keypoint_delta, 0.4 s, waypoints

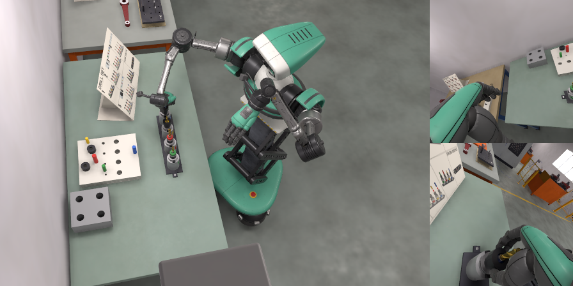R -128 1693 1243, -1 100 0, 30 0 95, 35, tips 14 21 124, 24 71 126, 6 71 125, -10 42 57, -22 42 51. L 183 1294 855, 0 100 0, 74 0 67, 96, tips 15 12 123, 21 -106 124, 4 -106 125, -13 -107 122, -28 -104 102. Base. Camera 1834, 7 85 52, 100 -8 0

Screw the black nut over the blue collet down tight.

R499501500479499537521500461t503513497i499493499m500494498r499501499l501499501 L499500500 B500500500
